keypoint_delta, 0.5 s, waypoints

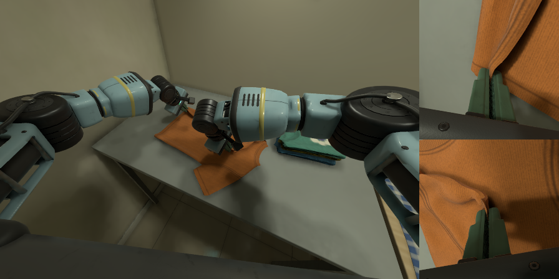R 72 426 330, 38 90 21, -50 39 -77, 3. L -123 426 576, 22 82 54, -45 57 -69, 3. Base. Head 6 49. Camera 1256, 0 75 66, 100 0 0

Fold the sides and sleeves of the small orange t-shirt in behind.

R507508482494488537491496532 L501502500498503497502497503
